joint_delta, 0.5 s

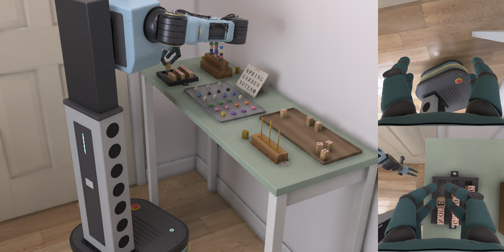R joints 78 15 -93 107 68 -62 114, 379 125 910, 12 44 -89, 95 -31 -2, 14, tips 19 -15 131, 19 15 131, -19 15 131, -19 -16 131. L joints 15 49 -102 63 -155 15 44, 145 379 464, 0 0 -100, 87 -49 0, 112, tips 19 66 131, 19 -66 131, -19 -66 131, -19 66 131. Torso joints 694. Base. Camera -977 -1303 1626, 64 61 -47, 69 -73 -1

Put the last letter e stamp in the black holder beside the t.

R477491483488457519523499t500500500i500500500m500496498r500506498 B500500500
